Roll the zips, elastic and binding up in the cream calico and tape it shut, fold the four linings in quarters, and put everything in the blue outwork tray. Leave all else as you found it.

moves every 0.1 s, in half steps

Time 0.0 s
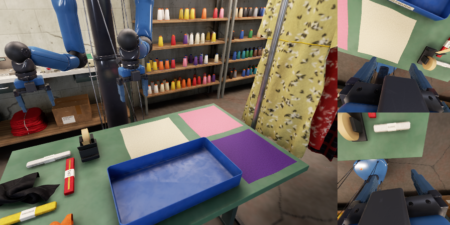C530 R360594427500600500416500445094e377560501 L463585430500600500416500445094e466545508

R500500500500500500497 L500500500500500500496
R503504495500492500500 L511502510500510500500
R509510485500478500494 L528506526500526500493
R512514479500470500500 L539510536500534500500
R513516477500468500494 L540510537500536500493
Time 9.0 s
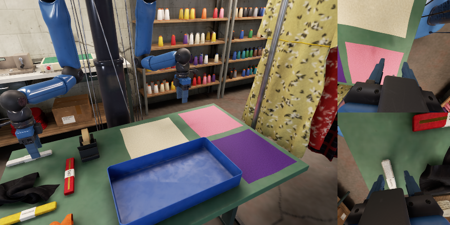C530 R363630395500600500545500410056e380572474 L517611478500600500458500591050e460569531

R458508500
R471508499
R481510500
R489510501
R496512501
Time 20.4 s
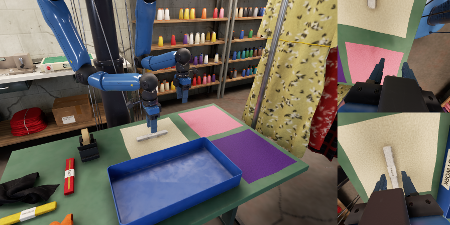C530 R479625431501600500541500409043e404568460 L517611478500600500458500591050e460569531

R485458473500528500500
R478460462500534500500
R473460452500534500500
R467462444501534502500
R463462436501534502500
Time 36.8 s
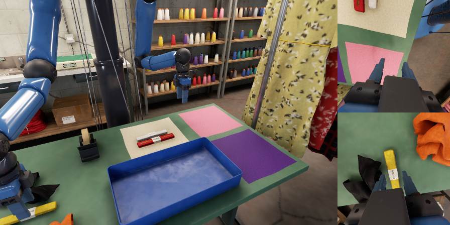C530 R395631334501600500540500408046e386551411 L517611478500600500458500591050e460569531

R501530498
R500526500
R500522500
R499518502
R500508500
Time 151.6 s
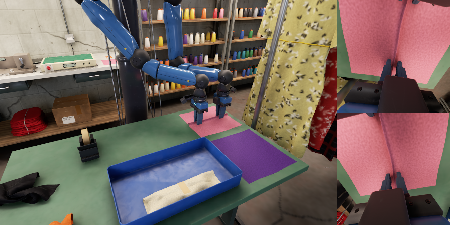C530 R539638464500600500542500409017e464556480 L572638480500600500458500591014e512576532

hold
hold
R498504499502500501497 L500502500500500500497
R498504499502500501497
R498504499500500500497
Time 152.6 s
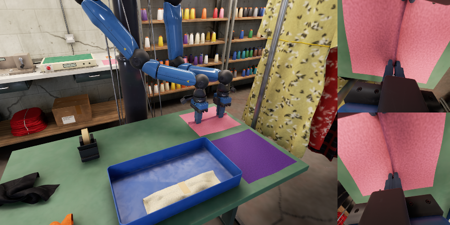C530 R539638464500600500542500409003e464556480 L572638480500600500458500591009e512576532

hold
R498504499
hold
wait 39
R498504499499500502497 L500502500500500500497
hold
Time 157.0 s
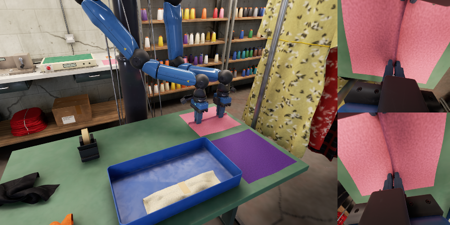C530 R539638464500600500542500409008e464556480 L572638480500600500458500591009e512576532

hold
R498504499500500500506
L500502500502500501505
hold
L500502500500500500500
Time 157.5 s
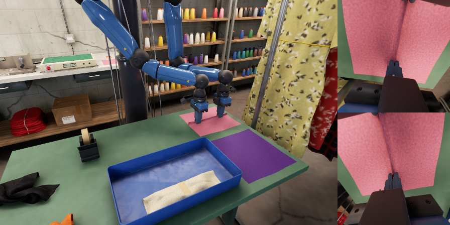C530 R539638464500600500542500409004e464556480 L572638480500600500458500591002e512576532

R498504499500500500497 L500502500500500500497
hold
L500502500500500500497
hold
hold
hold
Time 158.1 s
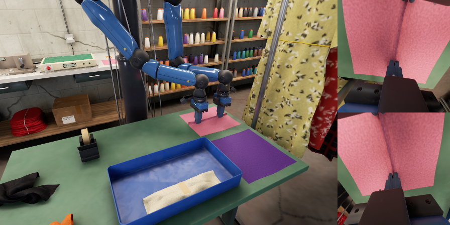C530 R539638464500600500542500409002e464556480 L572638480500600500458500591002e512576532

R500504500502500501504 L500502500500500500504
hold
hold
R498490501498500499500 L500490500498500499500
R498476501496500499500 L500476500496500499500
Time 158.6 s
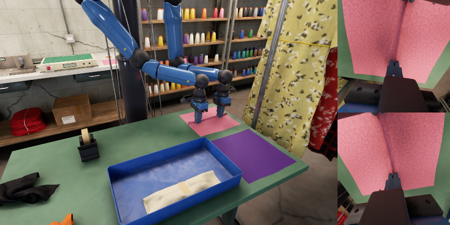C530 R539637464500600500542500409002e463556480 L572638480500600500458500591002e511576532

R500468500494500498500 L500466500496500499500
R500466500494500498500 L500464500496500499500
R499462498494500498500 L501462498494500498500
R499460498492500498500 L499462496493500496500
R499460496493500496500 L500460494493500496500
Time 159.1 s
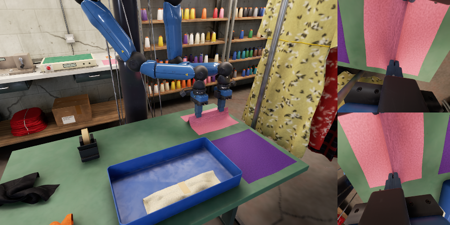C530 R539627464503600494542494409002e459560482 L572628480503600494458506590002e510576534

R498458493493500496500 L500458494491500495500
R498458491492500498500 L498458491490500497500
R499458489490500497500 L497458491492500498500
R496458486491500495500 L496458486493500496500
R491458483490500497500 L493456483491500495500
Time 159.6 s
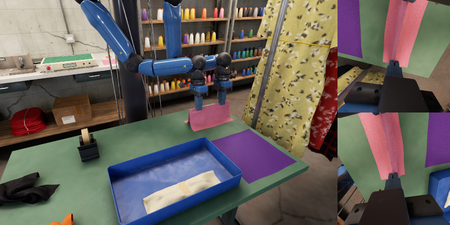C530 R538616461507599487542485410002e455562483 L572616477506599487458515590002e508576535

R489456476492500498500 L486456477490500497500
R484458470493500496500 L483460472492500498500
R481468467491500495500 L481468467493500496500
R477478466490500497500 L479476465493500496500
R474488461 L474486461494500498500
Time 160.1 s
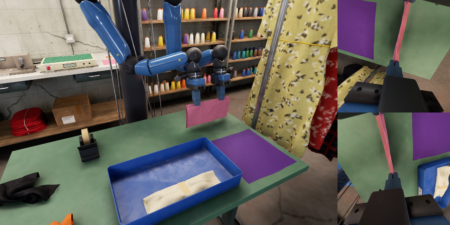C530 R533606453510597479541477412002e451565482 L567606469510597479459523588002e508576535

R469496457 L469496457
R462498453 L462500453
R455500447498500499500 L455498447498500499500
R451500441 L451498441
R447498440 L448498438
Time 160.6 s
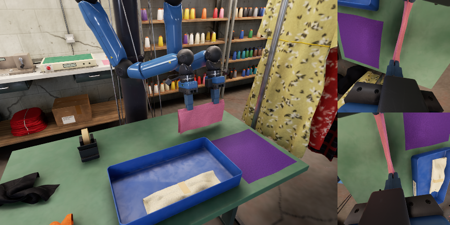C530 R522605439510597478541476412002e443568479 L556605455511597478459525588002e509576531

R446498438 L446498438
R444500437 L444498437
R444500437498500499500 L443500439
R445500440 L445498440498500499500
R448498445 L448498445
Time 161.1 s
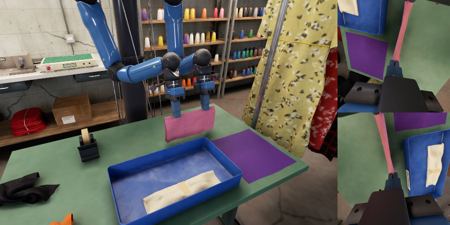C530 R507605422511597477541475412002e435570475 L541605438511597478459525588002e511575523

R450498450 L450500450
R454500453 L454500453
R459502456 L457500456
R460504459 L460502459
R460504461 L462504461
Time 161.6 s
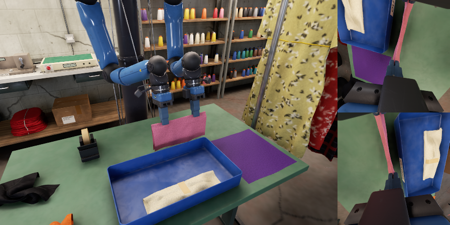C530 R495606409511597477541475412002e430571473 L528606425511597477459525588002e510573513

R461504463 L461504463
R466506467 L464504466
R479504481 L479504481
hold
hold
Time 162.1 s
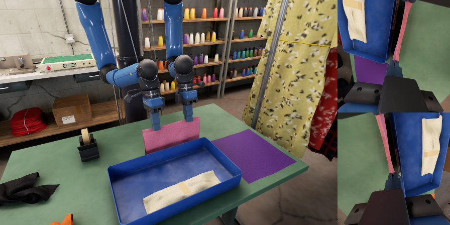C530 R487607402511597477541475412002e428571471 L521607418511597477459525588002e508571508

L501498502
hold
hold
R499500498
hold
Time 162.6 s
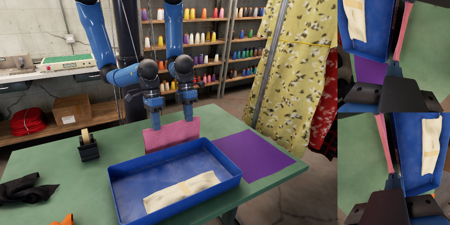C530 R487607402511597477541475412002e428571471 L521607418511597477459525588002e508571508

hold
R499500502
hold
hold
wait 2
R496506507498500499500 L498508508498500499500
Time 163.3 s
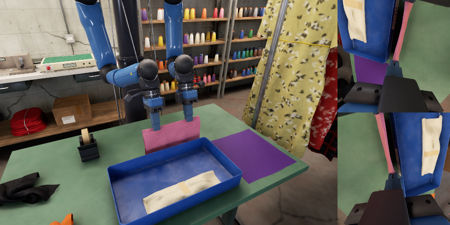C530 R487607402511597477541475412002e428571471 L521607418511597477459525588002e508571508

R493516517 L493516517
R489520522496500499500 L489520522496500499500
R489520524 L489520524
R488520526495500496500 L488520528494500498500
R488522528493500496500 L488522528493500496500
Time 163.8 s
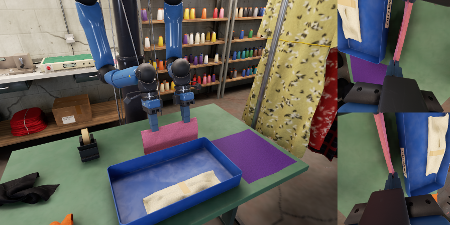C530 R485612408512596474541471413002e422574478 L518612424512596474459529587002e507574517

R484524531493500496500 L486526531493500496500
R484526533492500498500 L486526533491500495500
R484526533489500497500 L484526533489500495500
R484528533487500494500 L486528531489500495500
R486530533487500494500 L486530533489502495500
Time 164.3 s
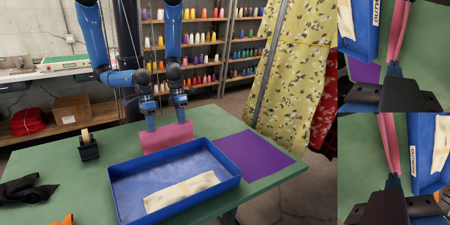C530 R481619417516592465539462416002e411576489 L514619432516592466461538584002e506576532

R486530531489500495500 L486530533487500494500
R485528529487500494500 L484528531487500494500
R485528529487500494500 L488528528487500494500
R488526528489500495500 L488526528489500495500
R488524526489500495500 L488524528489500497500
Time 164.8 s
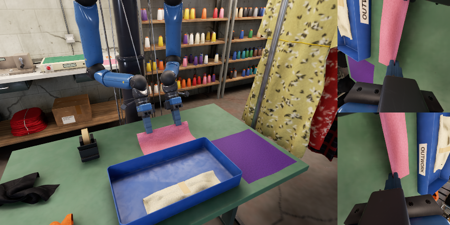C530 R477627425521587455537451421002e400575498 L510627441521587455463550579002e507575546

R488522526489500495500 L488524526489500497500
R488522526489500495500 L489522524489500495500
R489522524491500495500 L489520522491500495500
R489520522491500495500 L491520522491500495500
R490516518489500495500 L492516519489500495500
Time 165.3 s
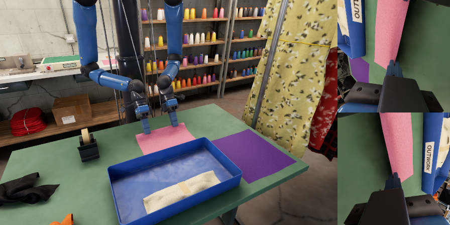C530 R474633432525581447534441426002e390574502 L507633447525581447466559573002e510574556

R493512515489500495500 L493512515489500495500
R495510511493500496500 L495510511492500498500
R495508509496500499500 L495508509494500498500
hold
hold
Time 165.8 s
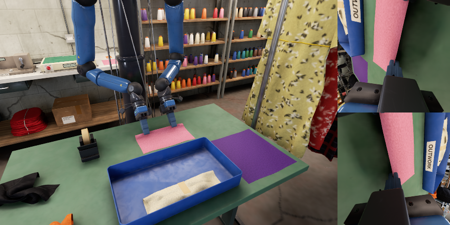C530 R472636434527577442532436430002e386573502 L506636450527577442467564569002e512573559

hold
hold
R501498498500500500510 L501496498502500501510
R501496498
R501494498502500501500 L501496498502500501500
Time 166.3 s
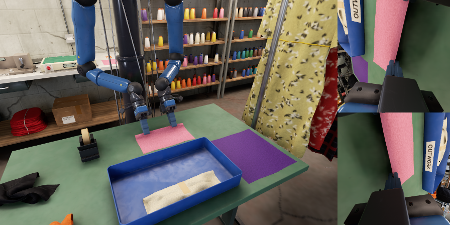C530 R472635434527577442533436430009e387573502 L506635450527577442467563570010e512573559

R501494498502500501516 L502494499502500501515
R501496498502500501500 L502494499502500501500
R500496500502500501506 L500496500502500501506
R500494500502500501500 L500496500502500501500
R500496500503500503500 L499496502504500501500
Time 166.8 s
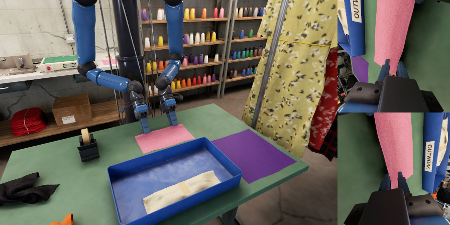C530 R472634434526579444533438429024e387573502 L506634450526579444467562571024e512573558

R499496504505500504500 L498496506505500504500
R497496510510500503500 L495496509509500505500
R493498517511500505500 L492498514511500505500
R490498520511500505503 L490498520511500505503
R490498520511500505500 L492498520511500505503
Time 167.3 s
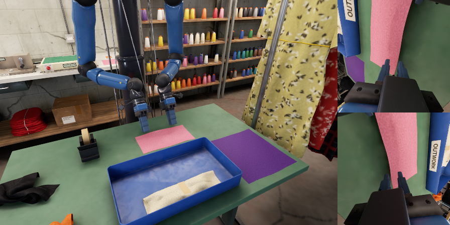C530 R471633438522584451536446423024e387573502 L505633453522584451464554576024e511573559

R492496519511500505500 L492496519511500505500
R493492515513500506500 L493494515515500507500
R495490511517500507505 L495490511517500507500
R495486509519500508500 L495484509517500507500
R495480509517500507500 L495480511517500507503
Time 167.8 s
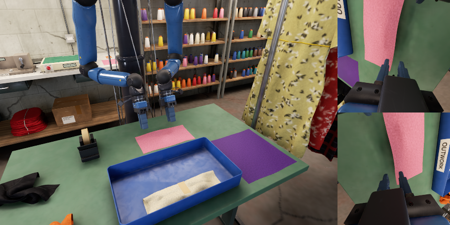C530 R469631441517592464539460417029e389573502 L503630457517592464461540583030e510574557

R495476511516500509500 L495474509517500507500
R497474510514500508500 L496474507515500507500
R498482506509500505500 L498484506509500505500
R499494502504500501500 L499494502
hold
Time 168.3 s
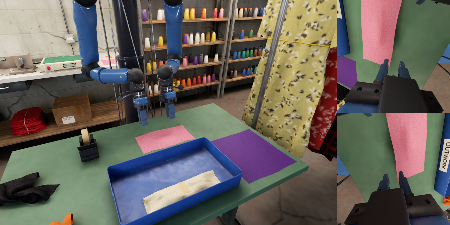C530 R468626443513595472540469414029e393574501 L502626458513595472460531586030e509574554

hold
R502500492506512500500 L520496502503494503500
R506500487511526499500 L543492503508486507500
R507498485513530498500 L552492501510482509500
R507498485515530498500 L550494500508484509500
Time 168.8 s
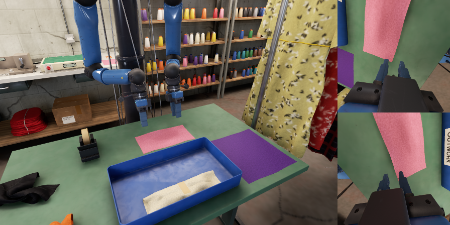C530 R469626440510597478524477406029e397575499 L511625459510597478450524583030e506575552

R507500485515530498500 L549494498508484507500
R508500488513530500503 L549494498510482507500
R508500488511532499500 L547496495510482507500
R512500487507534498500 L548498494508482507507
R517502486504534499500 L550498488505476506500
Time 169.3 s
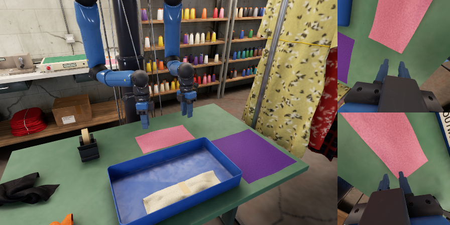C530 R472627437506599486493486401032e405576494 L524624457506599487435513575033e505576543

R521502487506534500505 L551500484503468503514
R524504490506534500500 L553502483503466503500
R528504490506534500500 L555500477503466503507
R530504490506536500500 L556500473501464502500
R531506493506536500500 L559502472501464502507
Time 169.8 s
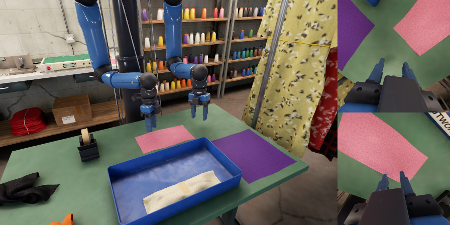C530 R480628434502600491461492408034e414576487 L540624451506599492413509549058e508576532

R531506495504534499500 L559504470503466503500
R531506495504534499504 L558504467503466503507
R530506497506534500500 L558502465501464502500
R530506497506534500505 L557502465501464502508
R528508498505534497500 L554504468501466502500
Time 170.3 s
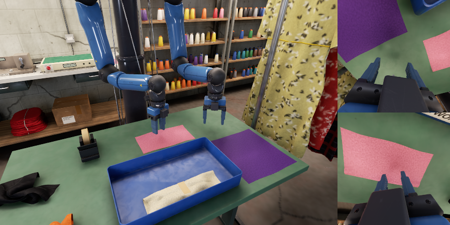C530 R488630432500600496433497426039e422574481 L556626442504600496402505518073e516573517

R523508499505534497500 L553506470501466502507
R519506499506536500500 L549506469501466502500
R515506498506534500500 L546506472503466503507
R511508499502528499500 L541506475503464503500
R508510500501520498500 L538506478501464502507
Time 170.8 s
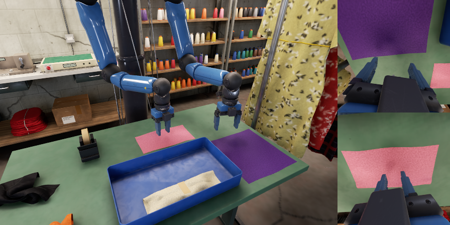C530 R493632432500600500414500449039e427573478 L569628434502600499401501484093e525567504

R506512500500518500500 L530508482501466502500
R506510500500516500500 L525508487501466502500
R504504501500510500500 L521514492499470502500
L516518494500478500500
L507512498500488500500
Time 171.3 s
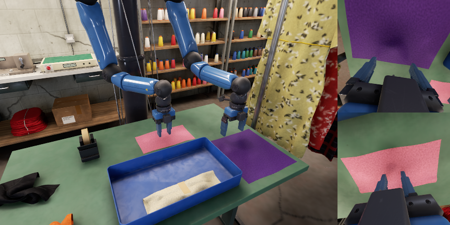C530 R494634432500600500409500458039e428573478 L575631431500600500409500459094e531563498

hold
hold
hold
R500508500
R500514500
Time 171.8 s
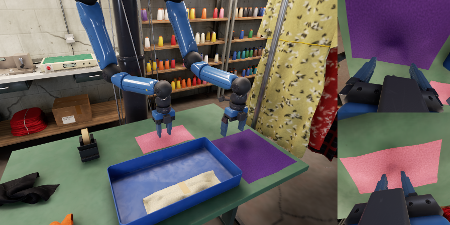C530 R494635432500600500409500458039e428573478 L575632431500600500409500458094e531563498

R502514501
R502510501
R499508502
R499508502
R500508500
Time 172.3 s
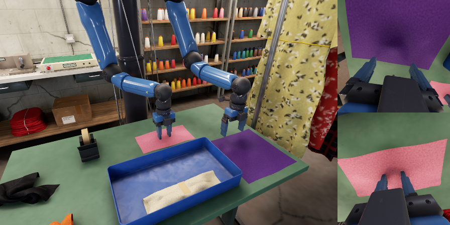C530 R494638432500600500409500458039e428573478 L575632431500600500409500458094e531563498

R500504500
hold
R500504500
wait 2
R500502500500500500497
hold
R499504502
hold
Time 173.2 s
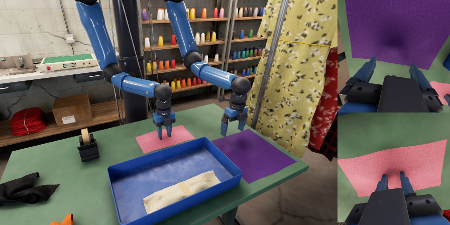C530 R494638432500600500409500458036e429572478 L575632431500600500409500458094e531563498

hold
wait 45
R498502501500500500495
hold
hold
hold
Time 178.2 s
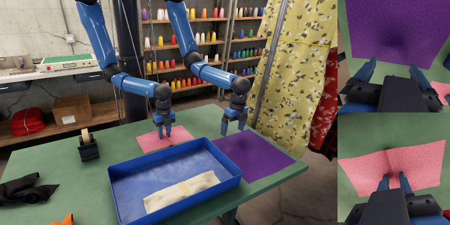C530 R494638432500600500409500458031e428573478 L575632432500600500409500458094e531563498

R498504501502500501496
hold
R499502504500500500497
R499504504500500500490
R499504502500500500497
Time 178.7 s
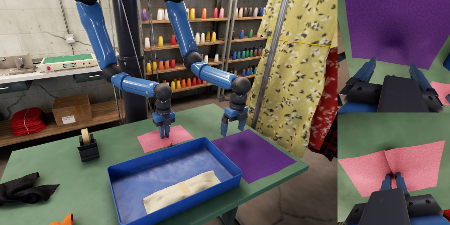C530 R494638433500600500409500458017e428573478 L575632431500600500409500458094e531563498

R498502501500500500505
hold
hold
R498504501502500501495
hold
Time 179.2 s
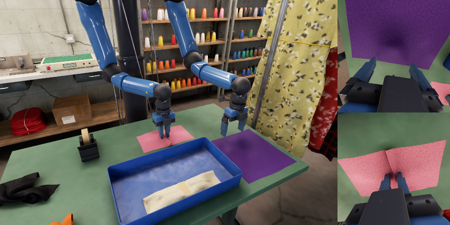C530 R494638433500600500409500458022e428573478 L575632432500600500409500458094e531563498

hold
hold
R499504502499500502496
hold
R499502504
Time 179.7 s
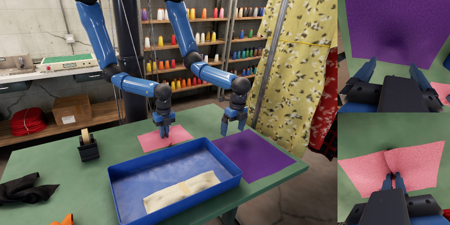C530 R494638433500600500409500458014e428573478 L574632431500600500409500458094e531563498

R497502503500500500496
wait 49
R498504501500500500497
hold
R497502503
R497502503502500501505
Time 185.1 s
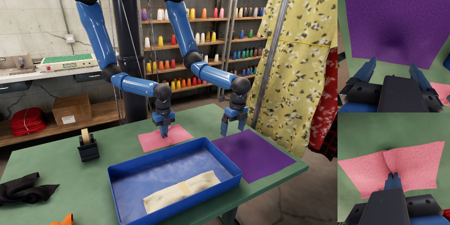C530 R493638433500600500409500458003e428573478 L575632432500600500409500458094e531563498

hold
hold
R499504502500500500497
hold
R498502501500500500497
